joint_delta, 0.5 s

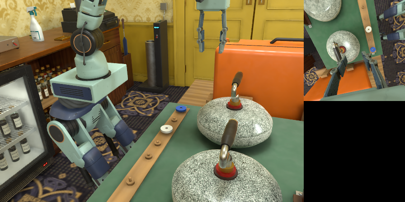R joints -14 18 -11 89 3 74 95, 515 47 1098, 0 0 -100, -100 4 0, 55. Torso joints 334. Base. Camera 697 -828 1325, -39 81 -44, 91 41 -6

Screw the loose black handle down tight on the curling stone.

R499495500504499506501500
